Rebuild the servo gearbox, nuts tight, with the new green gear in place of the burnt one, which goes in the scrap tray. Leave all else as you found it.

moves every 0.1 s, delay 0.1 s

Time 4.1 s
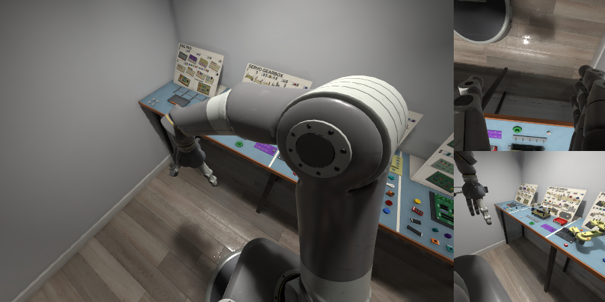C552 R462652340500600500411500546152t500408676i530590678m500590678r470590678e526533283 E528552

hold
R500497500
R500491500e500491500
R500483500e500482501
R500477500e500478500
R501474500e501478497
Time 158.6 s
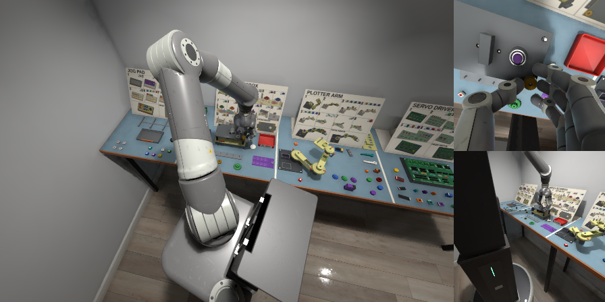C556 R518688404504600500600496506021t500479675i530513676m500523678r470514676e464553351 E436556

Rt500497500i500504500m500503500r500504500
Rt500496500i500505500m500504500r500505500
Rt500496500
Ri500505501m500500499r500505501
R500499500500504500500i500506501r500505501
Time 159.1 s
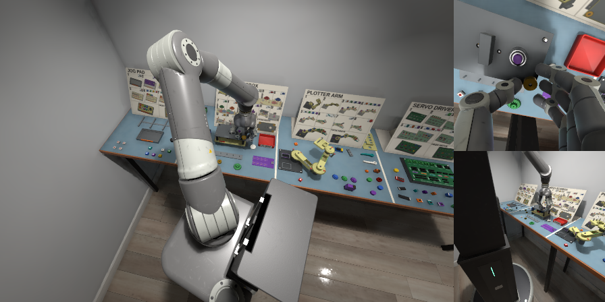C556 R519688404504600500600496505029t500475675i530518676m500528679r470519676e465553351 E436556

R501499500500523500500t500499501i500505502m500498500r500505502
R502500500500544500500t500499501i500504501r500504501
R501501500500554500500
R500500500500556500500
R500500500501555500500
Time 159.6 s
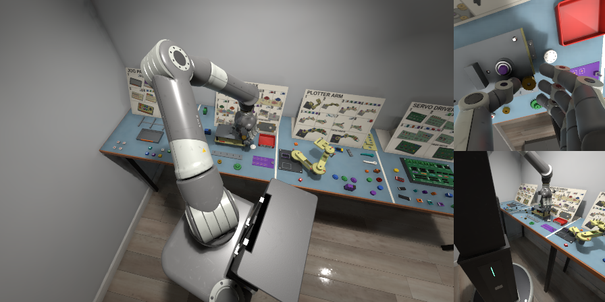C556 R519688404503600497581496441029t500473676i530524678m500526678r470525678e458559353 E436556

R500500500500555500500
R500500500500555500500
R500501500500555500500
R500501499500555500500
R501500500500555500500t500505500i500497500m500495500r500496500
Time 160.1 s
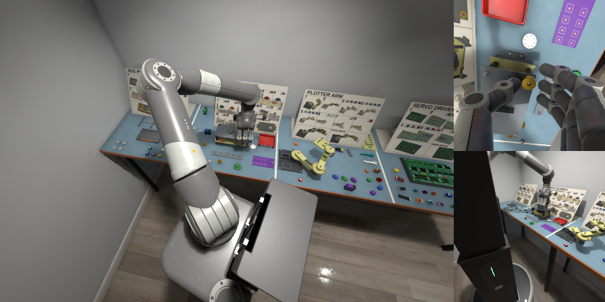C556 R519688404499600497487497401029t500473676i530525678m500526678r470525678e446573358 E436556

R501500501500556500500i500496500m500494500r500495500
R502500501500552500500t500506500m500494500r500495500
R502500500500531500500t500505500i500496501m500494500r500495500
R500501500500510500500t500501500i500496500m500499499r500495500
R500501500t500502499i500499500m500497499r500499500
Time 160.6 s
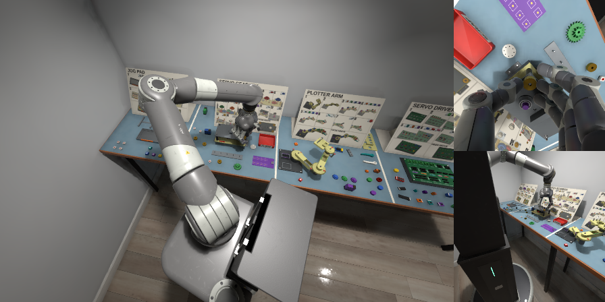C556 R520688404498600498419497442021t500478676i530520678m500522679r470519678e440586360 E436556

Rt500505498i500500499m500495498r500499499
R500500500500496500500t500509497i500499499m500493498r500498499
R499500501500476500500t500511496i500497498m500491497r500497498
R499501501500455500500i500497499
R499500500500445500500
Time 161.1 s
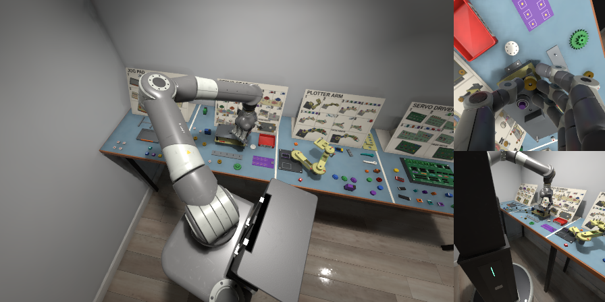C556 R519688405498600497435497424019t500480676i530518677m500522679r470516677e441584360 E436556

R498500500500443500500r500499500
R498500500500444500500t500508497
R499500499500444500500
R499500499500444500500
R499500498500444500500
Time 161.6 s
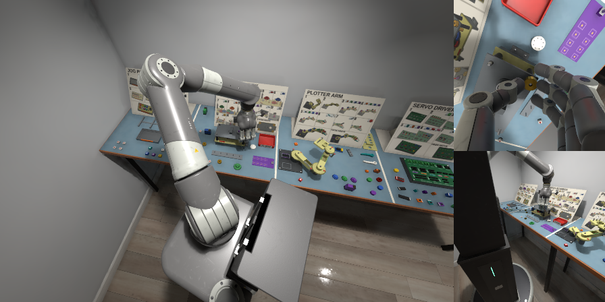C556 R519688405501600497536497407019t500480675i530516676m500523679r470515676e449569357 E436556

R499500498500444500500
R499500498500444500500
R500500498500445500500
R500500499500449500500t500506498m500493498
R500500499500468500500t500502499m500498499
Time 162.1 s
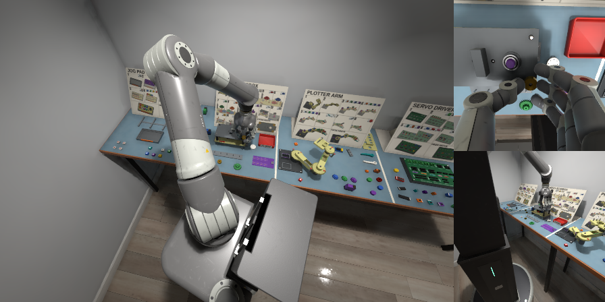C556 R519688404503600499599497487019t500480675i530516676m500523679r470514676e461556352 E436556

Rt500499500i500501500m500501500r500501500
R500500500500499500500t500498500i500503500m500502500r500503500
Rt500497500i500504500m500503500r500504500
Rt500496500i500505500m500504500r500505500
Rt500496500i500503500m500503500
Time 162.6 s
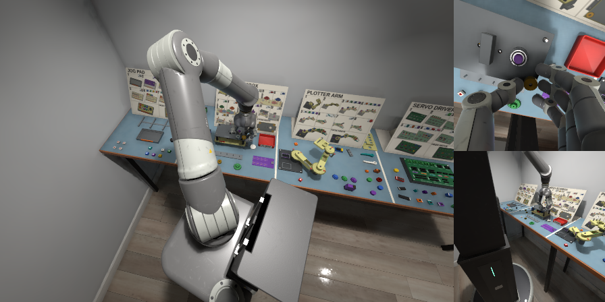C556 R518688404503600500600497506025t500478675i530519676m500526679r470517676e465553351 E436556

R500500500t500496500i500503501m500500499r500505501
R500500500500504500500i500503501r500505501
R501500500500524500500i500503501
R502500500500545500500t500499500i500503501m500499500r500503501
R501500500500554500500
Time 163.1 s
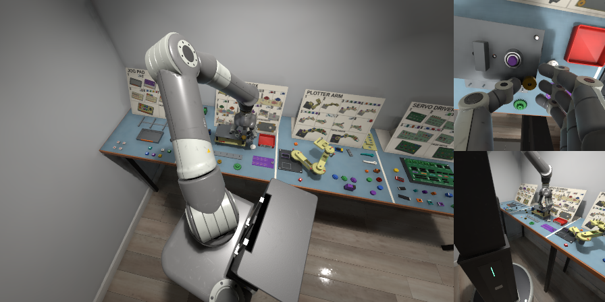C556 R519688404503600499598497480029t500474675i530523677m500526678r470523677e463555352 E436556

R500500500500556500500
R500500500500556500500
R500500500500555500500
R500501500500555500500
R500501500500555500500
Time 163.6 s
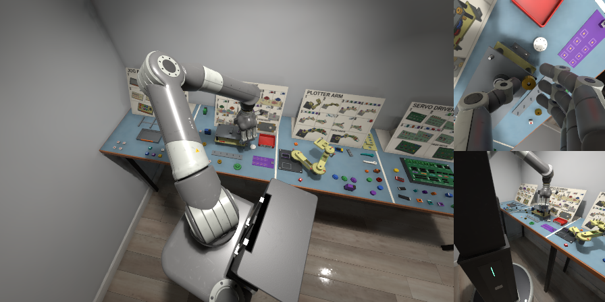C556 R519688404501600497529497404029t500473675i530525678m500526678r470525678e450567356 E436556

R500500500500555500500
R501500500500555500500
R501500500499556500500
R502500501500551500500t500503500i500496500m500496500r500496500
R502501501500531500500t500504500i500495500m500495500
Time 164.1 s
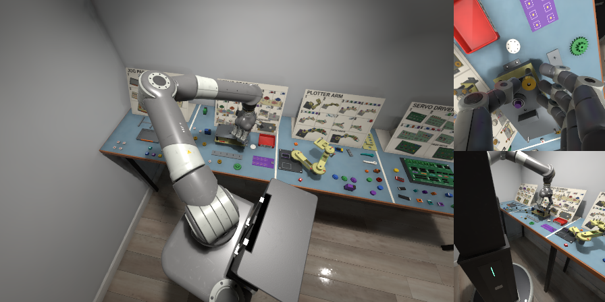C556 R519688404498600497430497428029t500473675i530525678m500526678r470525678e441582359 E436556

R500501500500511500500r500495500
R500500500t500504500i500495500m500499500r500495500
Rt500504500i500496500m500501500r500496500
Rt500504500r500497500
Rt500501500i500500499m500498500r500500499
